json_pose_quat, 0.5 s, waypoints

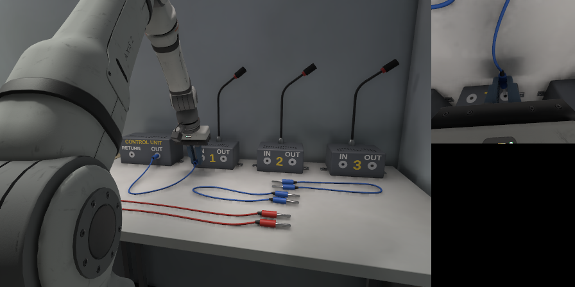R 720 -56 47, 33 -9 -94, 24 97 -1, 14. Camera -120 -154 288, 98 4 -22, 3 -100 -3
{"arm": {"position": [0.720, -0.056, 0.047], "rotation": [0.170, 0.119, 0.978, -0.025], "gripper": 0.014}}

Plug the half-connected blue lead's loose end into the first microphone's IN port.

{"arm": {"position": [0.756, -0.065, 0.047], "gripper": 0.000}}
